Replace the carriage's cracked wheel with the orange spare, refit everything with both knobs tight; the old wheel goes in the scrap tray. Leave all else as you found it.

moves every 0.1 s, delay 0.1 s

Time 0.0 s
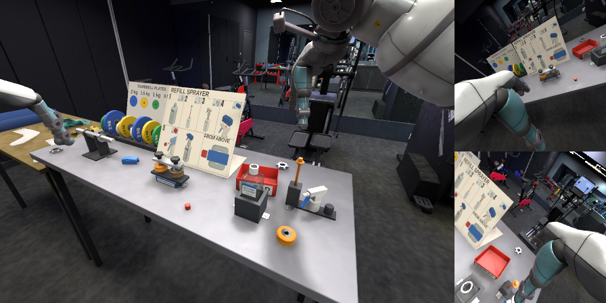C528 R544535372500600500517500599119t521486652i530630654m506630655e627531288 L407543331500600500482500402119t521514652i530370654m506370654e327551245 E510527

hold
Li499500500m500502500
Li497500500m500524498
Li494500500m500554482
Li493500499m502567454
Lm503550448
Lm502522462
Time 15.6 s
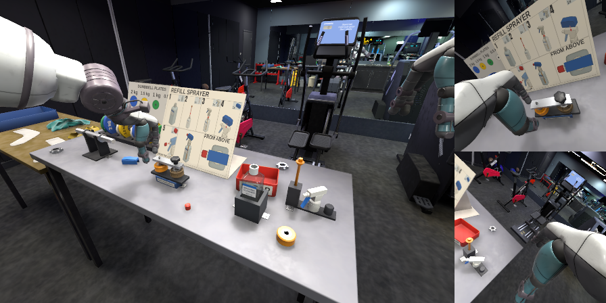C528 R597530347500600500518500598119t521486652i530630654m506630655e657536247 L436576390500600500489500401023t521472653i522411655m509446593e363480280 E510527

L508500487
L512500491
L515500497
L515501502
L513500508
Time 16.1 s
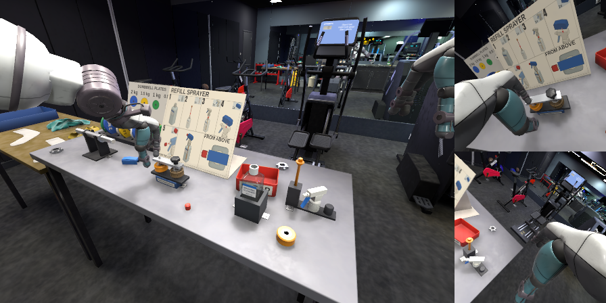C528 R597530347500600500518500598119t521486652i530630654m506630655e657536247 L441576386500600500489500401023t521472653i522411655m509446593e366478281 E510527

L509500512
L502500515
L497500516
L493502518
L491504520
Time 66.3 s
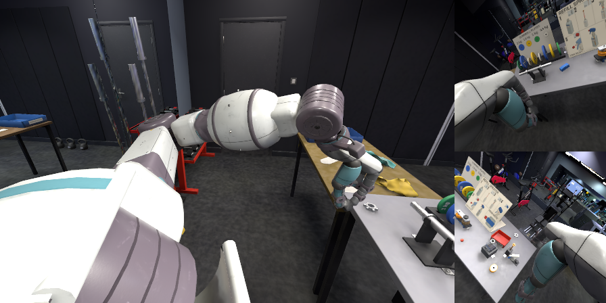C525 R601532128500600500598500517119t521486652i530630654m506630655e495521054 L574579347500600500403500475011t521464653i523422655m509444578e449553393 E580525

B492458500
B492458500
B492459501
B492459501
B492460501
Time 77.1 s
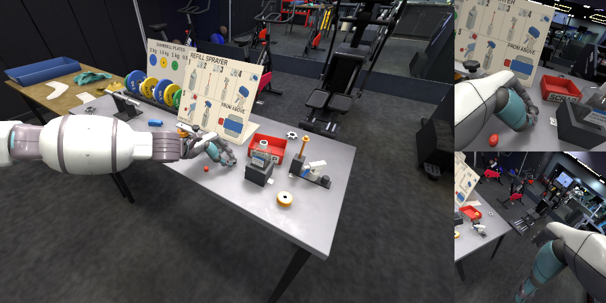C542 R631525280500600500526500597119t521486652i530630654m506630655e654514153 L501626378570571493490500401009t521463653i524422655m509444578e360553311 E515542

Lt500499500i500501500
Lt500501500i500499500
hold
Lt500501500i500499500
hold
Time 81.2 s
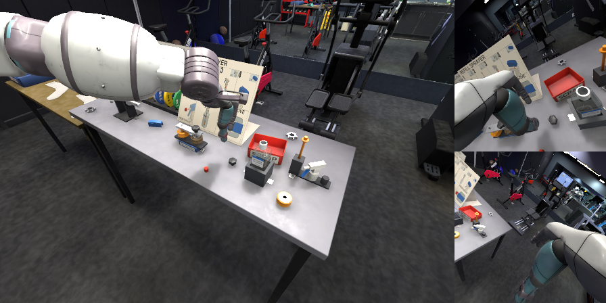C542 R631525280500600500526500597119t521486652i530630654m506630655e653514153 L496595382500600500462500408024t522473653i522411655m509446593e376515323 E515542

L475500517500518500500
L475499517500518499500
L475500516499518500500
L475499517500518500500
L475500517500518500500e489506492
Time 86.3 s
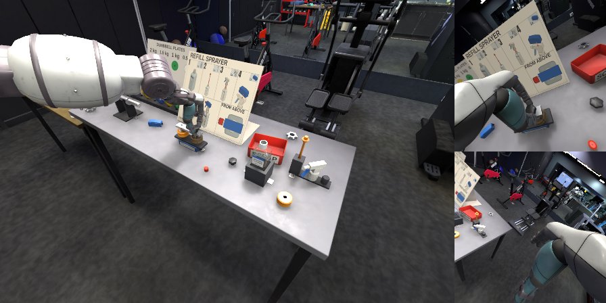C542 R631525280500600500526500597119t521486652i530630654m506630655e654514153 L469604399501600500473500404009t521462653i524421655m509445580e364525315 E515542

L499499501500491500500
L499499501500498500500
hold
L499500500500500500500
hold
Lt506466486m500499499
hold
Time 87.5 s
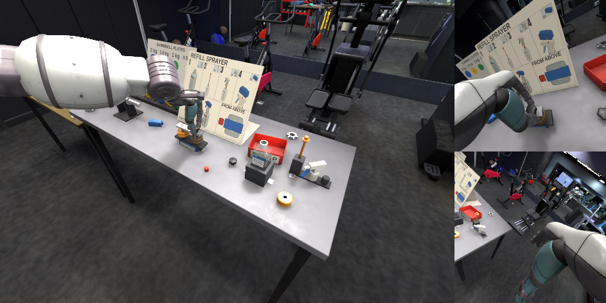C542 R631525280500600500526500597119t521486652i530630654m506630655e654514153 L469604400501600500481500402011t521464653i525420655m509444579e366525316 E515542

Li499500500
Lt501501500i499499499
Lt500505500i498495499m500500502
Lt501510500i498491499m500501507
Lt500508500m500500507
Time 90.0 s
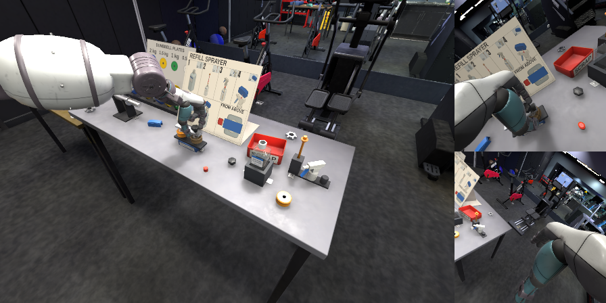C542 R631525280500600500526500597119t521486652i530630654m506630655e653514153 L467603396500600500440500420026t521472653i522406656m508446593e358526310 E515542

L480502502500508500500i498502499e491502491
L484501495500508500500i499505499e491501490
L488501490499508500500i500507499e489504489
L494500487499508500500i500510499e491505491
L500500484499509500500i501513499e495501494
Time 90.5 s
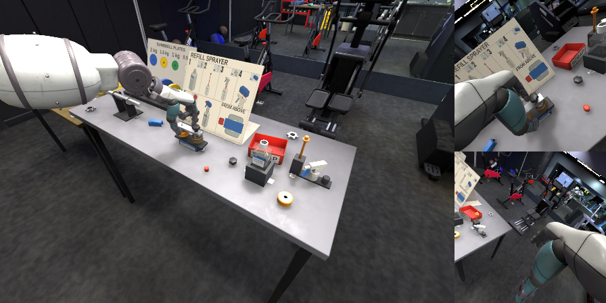C542 R631525280500600500526500597119t521486652i530630654m506630655e654514152 L459603396501600500430501428028t521473653i521402655m508446593e354527305 E515542

L508500484500510500500i501512499e499501499
L515500486500510501500i500506499e503502504
L516500495499509501500e508500509
L515502503499509500500i499499500e512497512
L512501510499509500500i499496501e512498513
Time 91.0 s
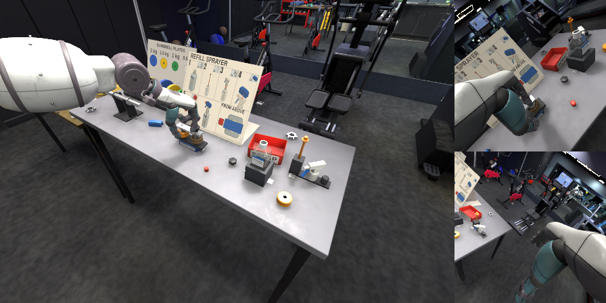C542 R631525281500600500526500597119t521486652i530630654m506630655e653515153 L463603391500600500420500440020t521472653i523419653m508446593e355528307 E515542

L508500514500508500500i498492501
L503499518500508500500i497490502
L497499521500507500500i497488502
L494500518500505500500i496492501
L495502510
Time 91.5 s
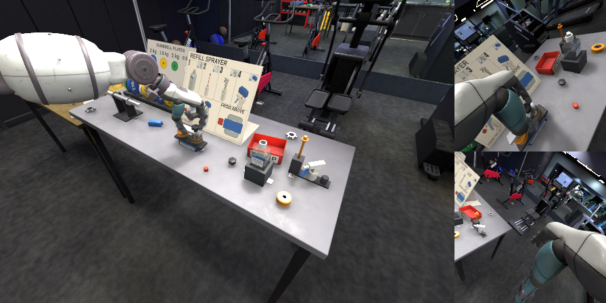C542 R631525280500600500526500597119t521486652i530630654m506630655e653514153 L467602397500600500412500452025t521472653i522408655m508446593e360528312 E515542

Li499501500
Li499502499
Li499504499
L504503501500505500500i499506499
L511504504500513500500i500507499
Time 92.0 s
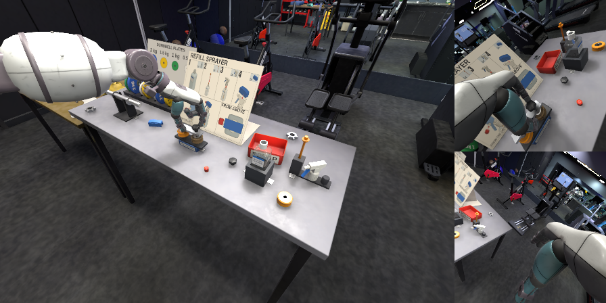C542 R631525280500600500526500597119t521486652i530630654m506630655e654514153 L466602399500600500411500454026t521473653i521406655m508446593e361529313 E515542

L512504503500518500500
L507502502500519500500e513505512
L501500501500514500500i500501500
L500499500500507500500
Li500500501
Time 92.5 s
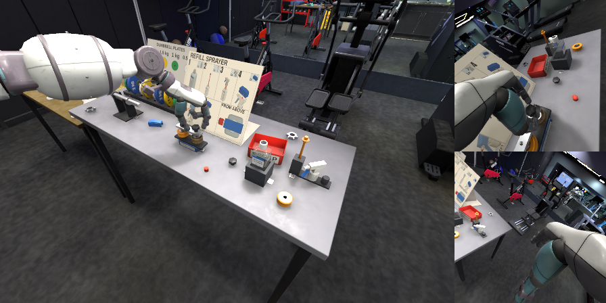C542 R631525280500600500526500597119t521486652i530630654m506630655e654514153 L469604400500600500402500479023t521473653i522412654m508446593e366532318 E515542

hold
hold
Lt500497500i500504499
Lt500496500i501507499
Lt500496500i501506500
Lt500496500
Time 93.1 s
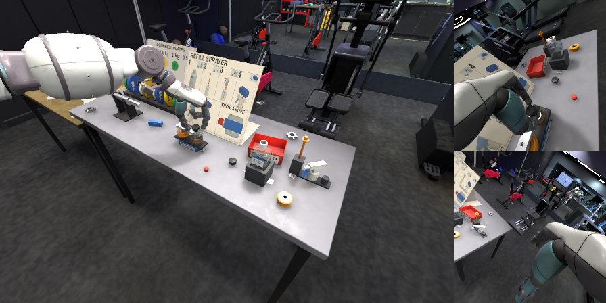C542 R631525280500600500526500597119t521486652i530630654m506630655e654514153 L469604400500600500402500479017t522469653i523417655m508446593e367532318 E515542

Lt500497500i500504500
Lt500497500i500505500
Lt500496500i500505500
Li499500500
Lt499500500i501503499
Lt501491498i502512497m500500498
Lt501483495i503521494m500501496
Lt502478493i504525492
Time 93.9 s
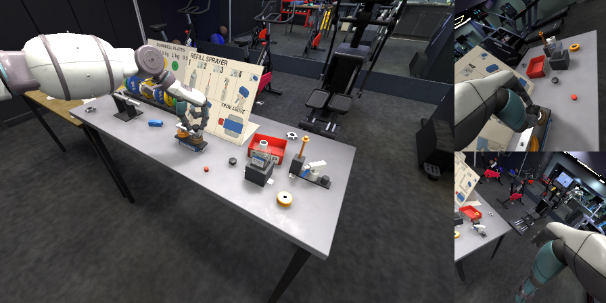C542 R631525280500600500526500597119t521486652i530630654m506630655e654514153 L470604400500600500402500479010t522464653i523421655m508446591e367532318 E515542

L499500500500491500500m500500496
L499500500500478500500t502478493i504524492m500500496
L499500500500470500500m500500496e489485490
L499500500500468500500m500500496
L499500500501469500500m500500496
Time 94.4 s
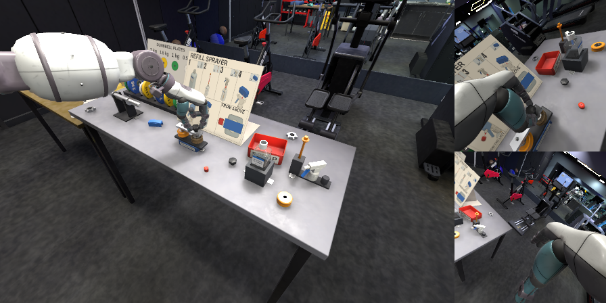C542 R631525280500600500526500597119t521486652i530630654m506630655e654514153 L470603400500600499413500451009t521464653i524422655m508446586e364529315 E515542

L499501499501469500500
L499501499500470500500m500500496e498498498
L499501499500468501500e499512502
Re500500501 L499500499500465501500e502524505
L498500500501461500500t503479494m500499498e506525508
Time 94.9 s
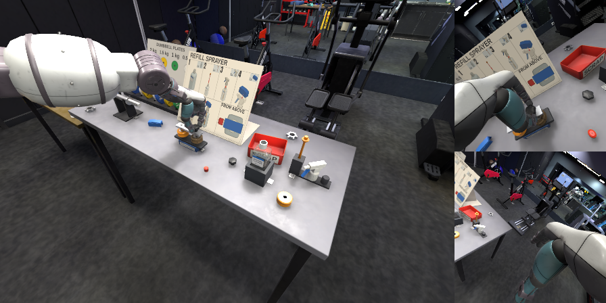C542 R631525280500600500526500597119t521486652i530630654m506630655e654514153 L469603399501600499458500409009t521463653i523421655m509446580e362529314 E515542

L498500499500458500500
L499499499500453501500
L500499499500449501500e536495528
L500498498500445501500
L500498498500450502500e545496530
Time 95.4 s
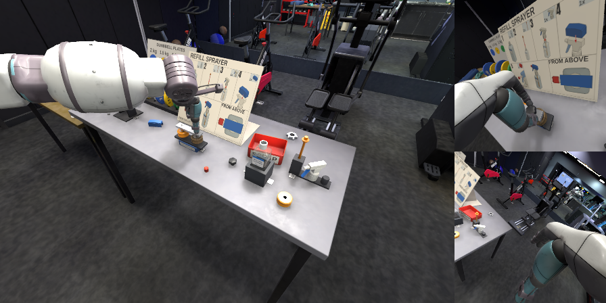C542 R631525281500600500526500597119t521486652i530630654m506630655e654515153 L469604400502600500530499405010t523464653i523422655m509445579e371533321 E515542

L500498498500469502500
hold
hold
hold
L500499498t501485496i503516495m500499500
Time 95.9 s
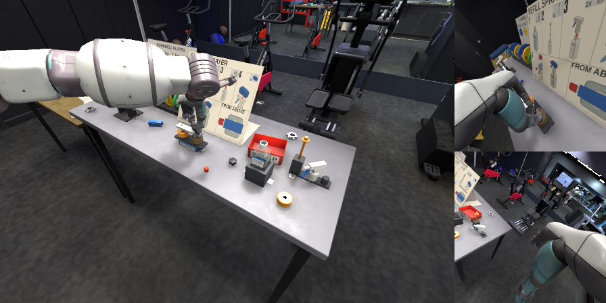C542 R631525280500600500526500597119t521486652i530630654m506630655e654514153 L469604400501600501563500422010t523464653i523422655m509445579e383532329 E515542

L501500498499504500500t500497499i501504499m500499500
L500500499499523500500t500501500i500499500m500501500
L500500499499543500500m500501500e465499477
L499500498500553500500t500501500
L500500498500554500500t499501500i499500500e460502470
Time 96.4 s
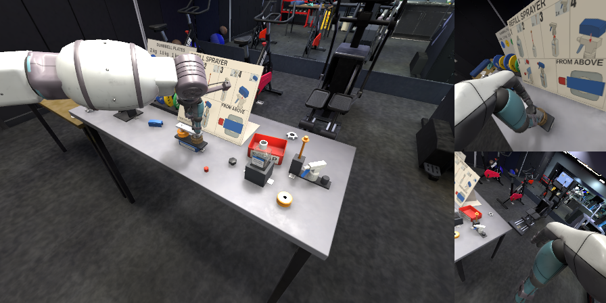C542 R631525280500600500526500597119t521486652i530630654m506630655e654514153 L470603400499600500519500402013t523465653i523419656m509445579e372532322 E515542

L500501499500549499500t499504500i499498499e468498474
L501500500500544498500t499507500i499493499m500500505
L501500500500540498500i499493499m500500507e485498486
L500500500500537499500t499503500m500500507
L500500500500535499500i500499500m500500508
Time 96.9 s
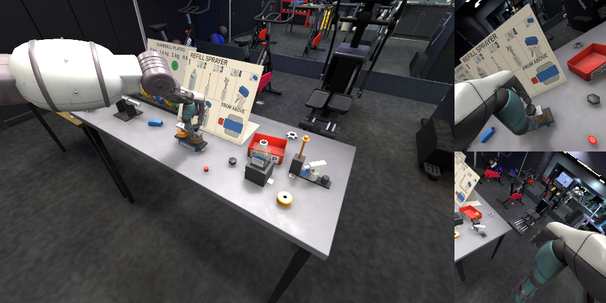C542 R631525280500600500526500597119t521486652i530630654m506630655e654514153 L470603399499600500446499416023t522472653i522411655m509446585e361531313 E515542

L500501500499534499500i500501500m500500507
L500500501499533498500
L501499501500533499500m500500503
L501500500500533499500i500501500e508524508
L501499500500533499500e512532511
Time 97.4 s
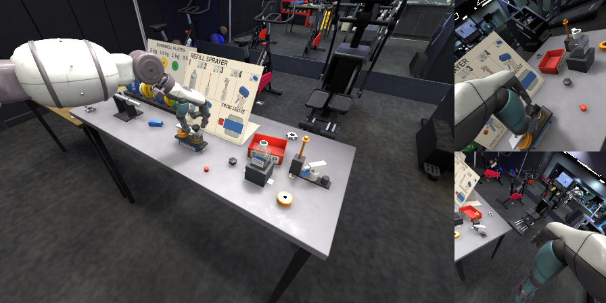C542 R631525280500600500526500597119t521486652i530630654m506630655e654514153 L470603399500600501409500459022t521472653i522412655m509446592e363537315 E515542

L500502500499523499500
hold
L501500500500502500500
L501499499500501500500
hold
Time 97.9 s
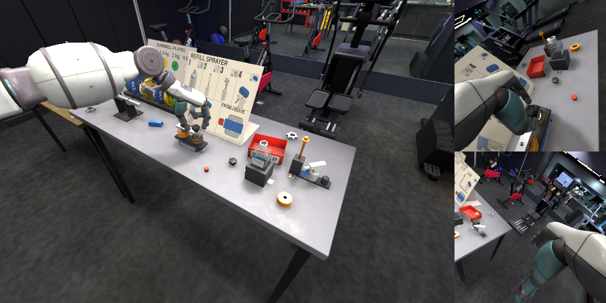C542 R631525281500600500526500597119t521486652i530630654m506630655e654515153 L470604399500600500402500479022t521472653i522412655m509446593e365543317 E515542

hold
hold
hold
Lt500498500i500502500
Lt500495500i500504500
Li500504500
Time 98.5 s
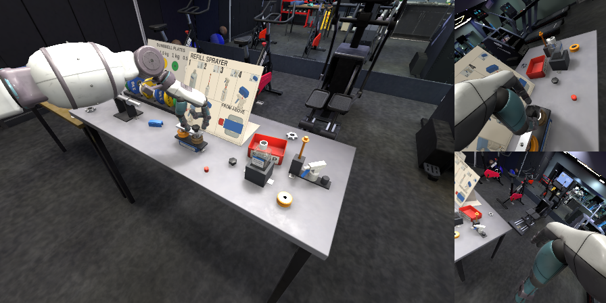C542 R631525281500600500526500597119t521486652i530630654m506630655e654515153 L470604399500600500402500479020t521470653i522414655m509446593e365543317 E515542

Lt500496500i501505500
Lt500496500i501505500
Li501505500
Lt499500500i500504500
Lt500502500i500502500
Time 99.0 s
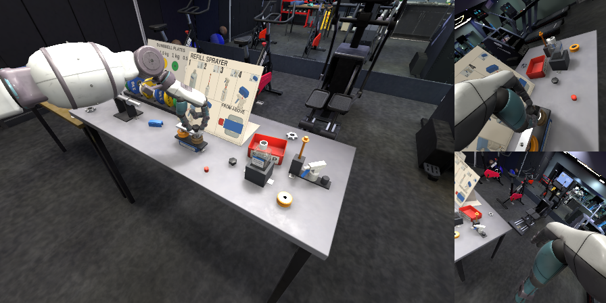C542 R631525281500600500526500597119t521486652i530630654m506630655e654515153 L470604399501600500402500479013t521467653i523420655m509446593e365543317 E515542

Lt501493498i501506498m500500499
Lt501484496i502515496m500500496
Lt502476493i503522492
Li503521493m500500496
L500500500500495500500i504521493m500500496
L500500500500482500500m500500496
L499500500500471500500m500500496
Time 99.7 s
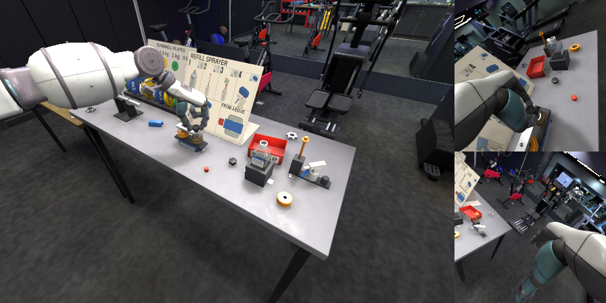C542 R631525281500600500526500597119t521486652i530630654m506630655e654515153 L470604399500600500403500477009t521464653i524422654m509446587e365543317 E515542

L499500500500466500500m500500496
L499500500500465500500
L499500500500465500500t505478494m500500496
L499500500501465501500
L499500500501464501500
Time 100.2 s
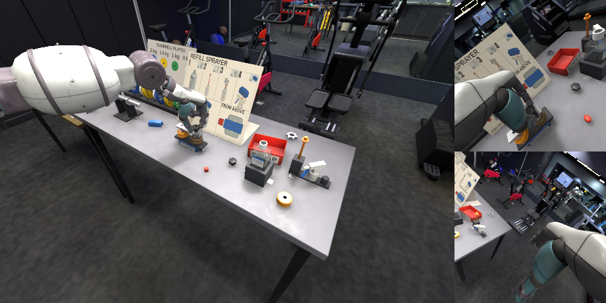C542 R631525281500600500526500597119t521486652i530630654m506630655e654514153 L470604399501600499435500424009t520463653i525422655m509446581e360540312 E515542

L499500500501462500500t505479494m500498498
L499500500501460500500
L499500499500456501500
L499499499500451501500e531499526
L500499499500447501500
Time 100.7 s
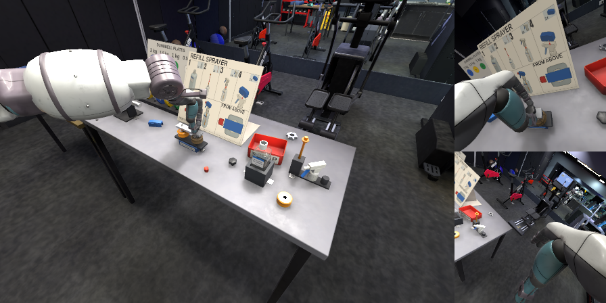C542 R631525280500600500526500597119t521486652i530630654m506630655e654515153 L470604399502600500501500400010t521462653i525421655m509444578e368541319 E515542

L500498499500444502500e548499534
L500498498499457502500
L500498498500478502500
Lt505480493i502522492
hold
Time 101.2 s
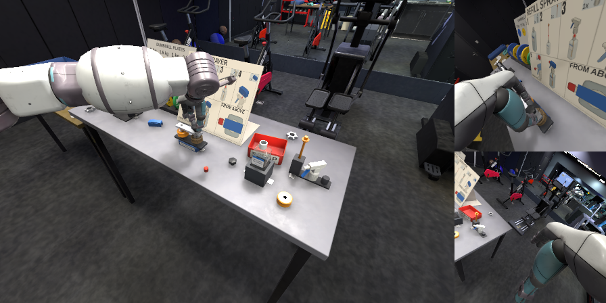C542 R631525280500600500526500597119t521486652i530630654m506630655e654514152 L470603399501600501563500423010t521462653i525421655m509444578e382541329 E515542

Lt504480494i502521493
Lt500490497i501510497
L500500498t498500500i501500500
L500500498499515500500t498501500i501500500
L499500499499537500500i501500500e469496480
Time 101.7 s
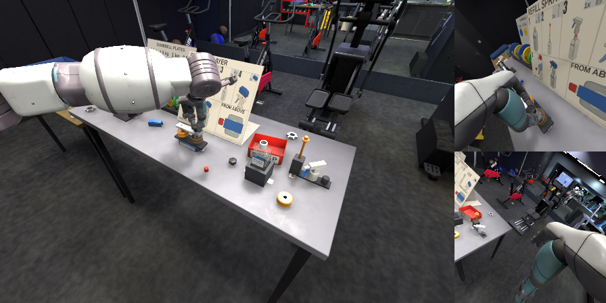C542 R631525280500600500526500597119t521486652i530630654m506630655e654514153 L470603399500600501562501422011t523463653i524419655m509444578e381541328 E515542

L498500499499551501500t500501500
L498500499500554500500t500502500i500500499
L499501500500551499500t500506500i500496500m500500501e464495471
L499501500500546499500t499507500i498493499m500501507
L500499500500541499500i498493500m500502509e481495483
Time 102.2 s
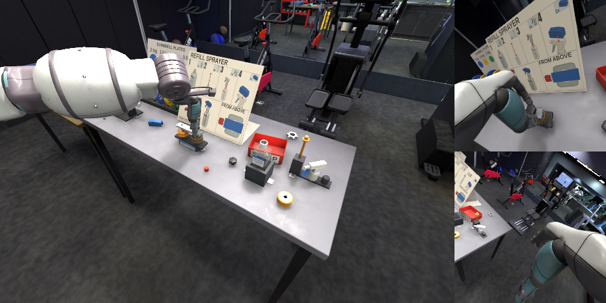C542 R631525280500600500526500597119t521486652i530630654m506630655e654514153 L470603399499600500482500402017t522467653i524416655m509444579e364538315 E515542

L499501500499538499500t500503500i498497500m500502509
L499500501499536499500i499500500m500500507
L499500501500535499500m500500505
L500500501500535499500i500501500e500502500
L500500501499535499500m500500502
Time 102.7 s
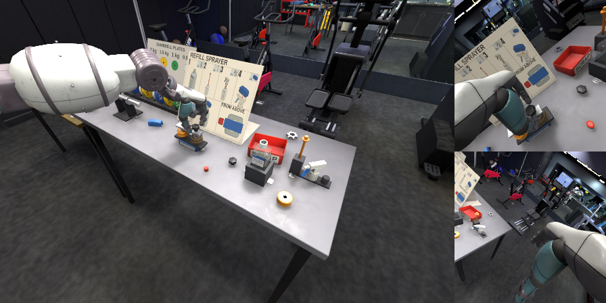C542 R631524280500600500526500597119t521486652i530630654m506630655e654514153 L470603399499600500426500432022t521471653i522412655m509446591e361539313 E515542

L500499501499535499500e509515508
L500500500499535499500e514529511
L500501500500526499500
hold
L499500500499503500500
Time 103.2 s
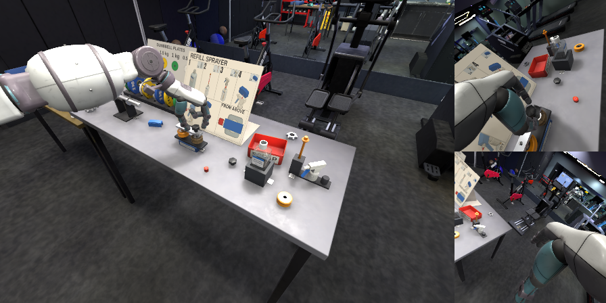C542 R631525280500600500526500597119t521486652i530630654m506630655e654515153 L470604399501600500402501478022t521472653i522412655m509446592e365548316 E515542

hold
hold
hold
Lt500497500i500504500
Lt500496500i500505500
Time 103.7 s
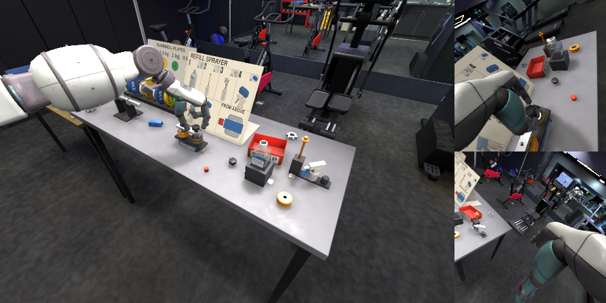C542 R631525280500600500526500597119t521486652i530630654m506630655e654515153 L469603399501600499402500479022t521471653i522413655m509446592e366548317 E515542

hold
Lt500497500i501505500
Lt500497500i501505500
Lt500497500i501505500
Lt500497500i499500500
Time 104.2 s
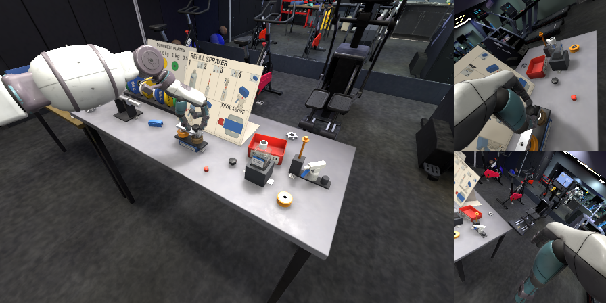C542 R631525280500600500526500597119t521486652i530630654m506630655e654515153 L469603400501600499402500479014t522466653i523419655m509446592e366548317 E515542

L500500500t500497500i500499500
Lt500501500i500502500
Lt500493498i501511497m500500498
Lt501489497i502515496m500501496
Lt501491498i502512497
L499500500500490500500t501490498i502512497m500500496
L499500500500476501500m500500496
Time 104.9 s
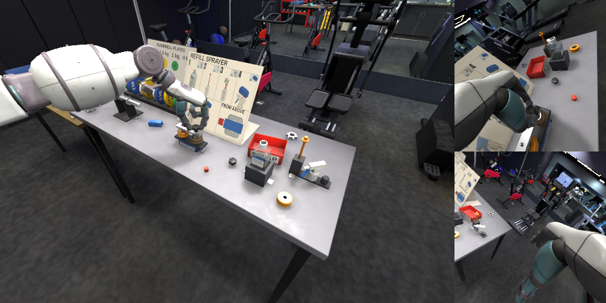C542 R631525280500600500526500597119t521486652i530630654m506630655e654515153 L470603400501600499403500475010t522464653i524422655m509446588e365547316 E515542

L499500500501467500500t501488497m500500496
L499500500501464500500t501486496i502516495m500500496
L499501500501464500500t501483495i502518494m500500496
L499500500500464500500t502482494i503520493m500500496
L499500500501463500500t502479494i504522493m500500496
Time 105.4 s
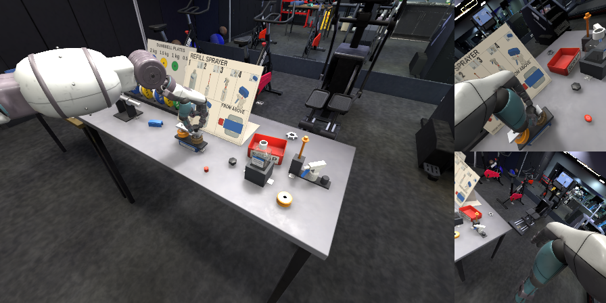C542 R631525280500600500526500597119t521486652i530630654m506630655e654515153 L470603400500600499435500424009t521463652i523421655m509446582e360545312 E515542

L498500500501461500500t502480494i504522492m500499497
L499500500501459500500
L499500500500456500500m500498499
L499500499500452501500
L499499499500448501500e536501529
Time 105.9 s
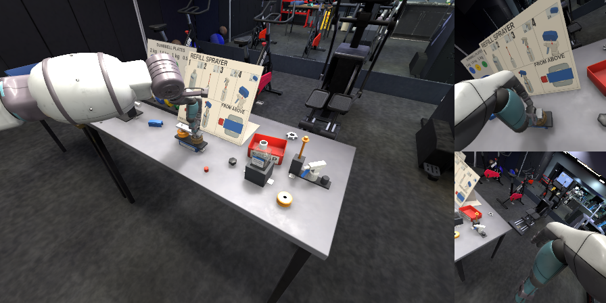C542 R631525280500600500526500597119t521486652i530630654m506630655e654515153 L470603400502600500504500400010t522463652i524421655m509444579e367547318 E515542

L500498499500445501500
L500497499500452502500
L500498498500472502500
hold
hold
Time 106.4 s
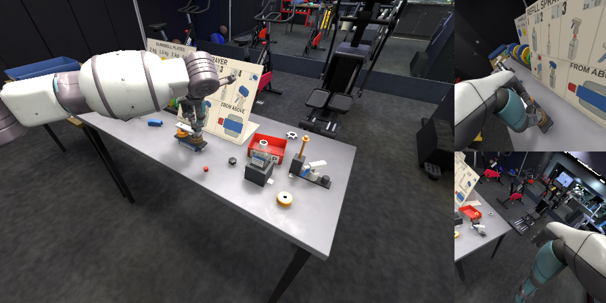C542 R631525280500600500526500597119t521486652i530630654m506630655e654514153 L470603399501600501563500422010t522463652i524422655m509444579e381548328 E515542

L499498498499500501500
Le501495501
hold
hold
hold
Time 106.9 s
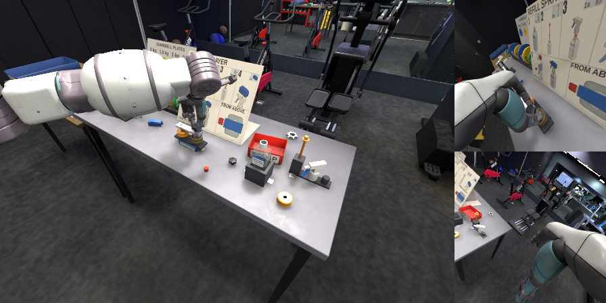C542 R631525280500600500526500597119t521486652i530630654m506630655e654514153 L470603399500600501563500422010t522463653i524422655m509444579e382547328 E515542

L499499498t501488497i501514496
L500500498500504500500t500498500i500502500
L499500499499523500500t500501500i500499500
L499501499499543501500e464497476
L498501499500553500500t500501500i500500499
L498501499500554499500e458494468
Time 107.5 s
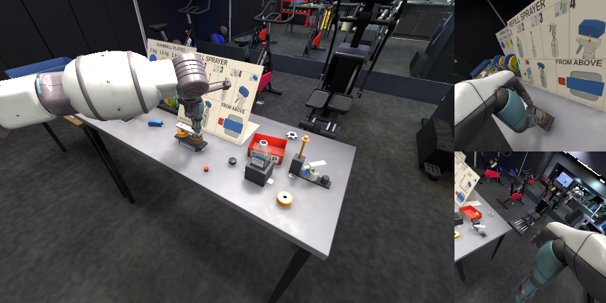C542 R631525280500600500526500597119t521486652i530630654m506630655e654515153 L470603400499600500519500402013t522465653i524419655m509444579e371547322 E515542

L499501499500550499500t499504500i500497500e466489473
L500499500500545499500t499507500i499494500m500501506
L501499500500542499500i499493500m500500507
L500500500500540498500i499496500m500500507
L499500500499538498500m500500507
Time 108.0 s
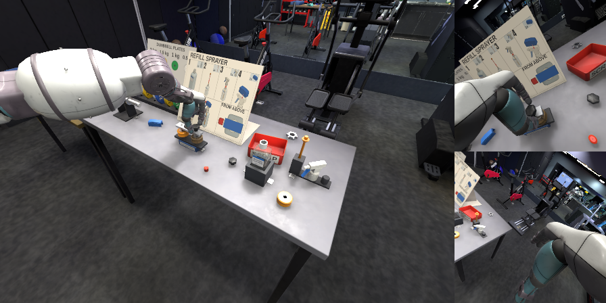C542 R631525280500600500526500597119t521486652i530630654m506630655e654515153 L470603399499600500449499414022t521471653i523412655m509445584e361543313 E515542

L499500501499537499500m500501506e500500500
L500499501500537499500i500501500m500501506
L501500501500536499500m500500502
L501500501499536499500m500500502e515520512
L500500500499528499500e515523511
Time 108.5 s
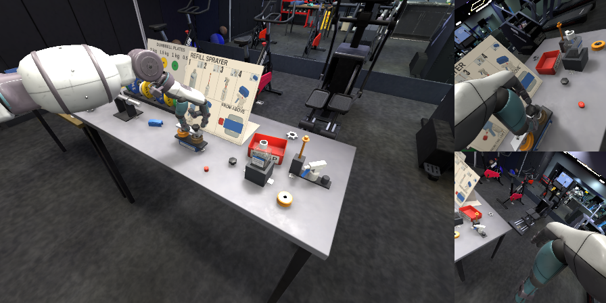C542 R631525280500600500526500597119t521486652i530630654m506630655e654515153 L469603400500600500406500467023t521472653i523412655m509445592e364547315 E515542

L500500500499514499500
hold
hold
hold
Lt500497500i500503500
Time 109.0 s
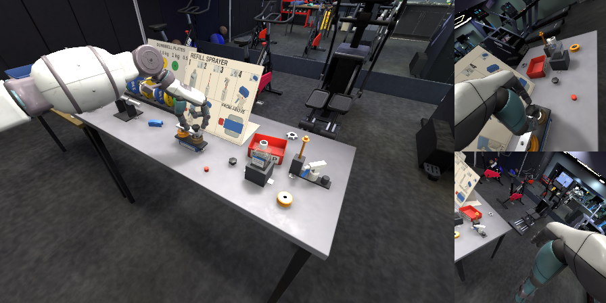C542 R631525280500600500526500597119t521486652i530630654m506630655e654515153 L469603400500600500402500479022t521472653i523412655m509445593e366551317 E515542

Lt500496500i500504500
Li500504500
Lt500497500i500504500
Lt500497500i500504500
Lt500497500i501505500
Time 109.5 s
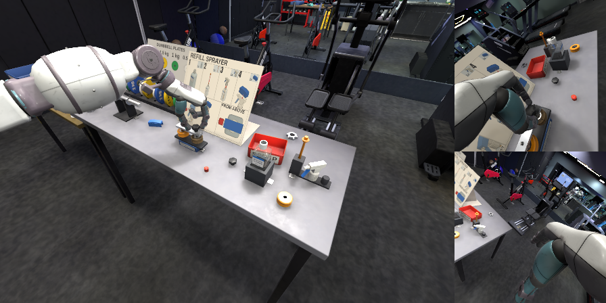C542 R631525280500600500526500597119t521486652i530630654m506630655e654515153 L469603400500600499402500479015t522467653i523418655m509445593e366551317 E515542

Lt500497500i500501500
Lt500497500i500499500
Lt500497500i500499500
Lt500501500i500502500
Lt500492498i501512497m500500498
Lt501484495i503520494m500501496
Lt502478493i504524492
L500500500i504522493m500500496
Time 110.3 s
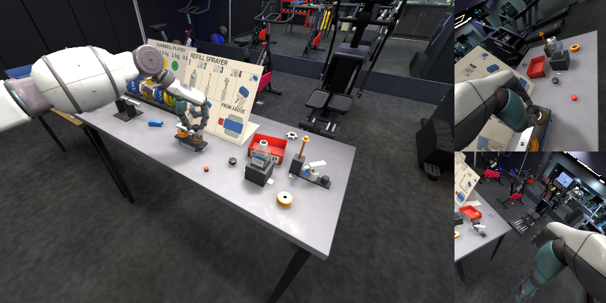C542 R631525280500600500526500597119t521486652i530630654m506630655e654515153 L469603400500600499402500479009t522463653i523421654m509446590e366551317 E515542

L500500500500491500500m500500496
L500500500500477500500m500500496
L499500500500467500500m500500496
L499500500501463500500m500500496
L499501500501463500500
